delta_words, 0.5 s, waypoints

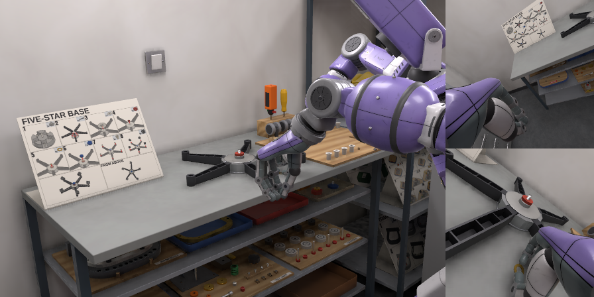R 184 586 1595, 0 100 0, -65 0 76, 6, tips 18 32 107, 18 61 108, 7 44 65, -10 41 58. L 99 360 880, 0 100 0, 87 0 -50, 0, tips 14 -41 123, 22 -50 125, 4 -50 125, -13 -51 122. Base. Camera 582, -1 29 96, 100 4 0

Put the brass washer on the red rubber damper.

R left 5 up 30 tipright 1 close 6t500502498i500496499m500500500r500500500 L up 1 open 1t501498499i500503499m499501500r500500500 B501500500
